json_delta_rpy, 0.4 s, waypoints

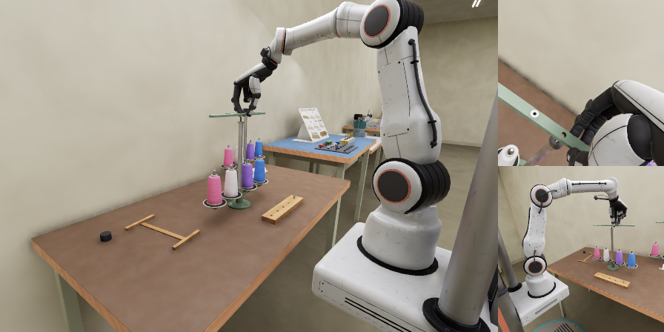R 675 -139 397, 1 3 -100, 99 16 1, 14, tips 23 51 174, 33 87 177, 9 86 177, -14 61 79, -31 59 73. Base. Camera -11 640 458, 62 -73 -27, -76 -65 3

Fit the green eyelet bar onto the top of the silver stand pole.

{"arm": {"position": {"x": 0.0, "y": -0.1, "z": -5.2}, "rotation": {"roll": -0.1, "pitch": 0.5, "yaw": 0.0}, "grip": 0.00, "thumb": {"thumb_x": -1.0, "thumb_y": 22.0, "thumb_z": -8.0}, "index": {"index_x": -1.5, "index_y": -9.9, "index_z": -3.6}, "middle": {"middle_x": -1.0, "middle_y": -12.0, "middle_z": -5.4}, "ring": {"ring_x": -0.2, "ring_y": 0.5, "ring_z": -0.5}, "little": {"little_x": 0.8, "little_y": -0.5, "little_z": 0.7}}, "base": {"forward": 0.1, "left": 0.1, "turn_left": 0.0}}
